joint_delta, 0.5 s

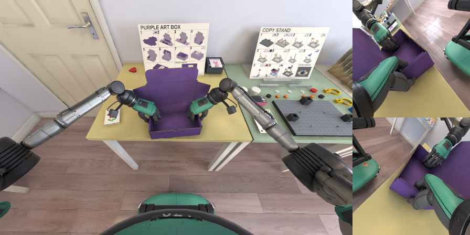R joints 45 30 -40 85 78 -83 -66, 490 -101 787, -1 -1 -100, -12 99 0, 4, tips 14 36 124, 17 54 125, 3 56 125, -12 55 120, -29 54 109. L joints 51 43 -53 89 90 -71 -63, 481 127 787, 0 -1 -100, 5 100 -1, 4, tips 15 -42 122, 21 -62 125, 5 -60 123, -12 -60 120, -27 -61 109. Torso joints 235. Base. Head 0 45. Camera 138 0 1278, 61 0 -80, 0 -100 0

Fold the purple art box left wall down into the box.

R472516512542479536569496t506529487i503483492m500499500r500495497l500498499 L544440491398515443406496t504477489i499516494m500503499r500500500l500500500 B500500500
